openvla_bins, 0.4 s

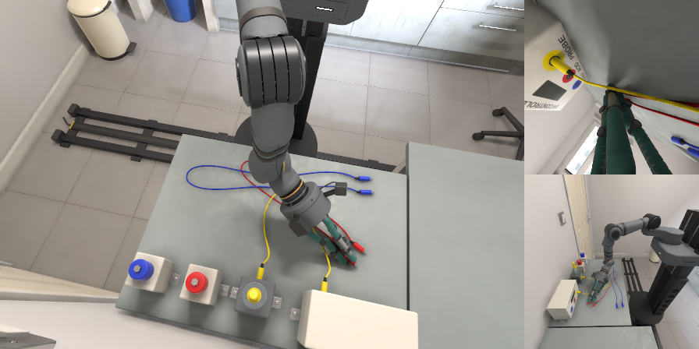R 203 193 685, 63 73 25, -42 5 91, 15. Base. Camera 722, 0 -42 -91

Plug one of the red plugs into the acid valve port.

113 108 93 128 139 152 0 128 128 128
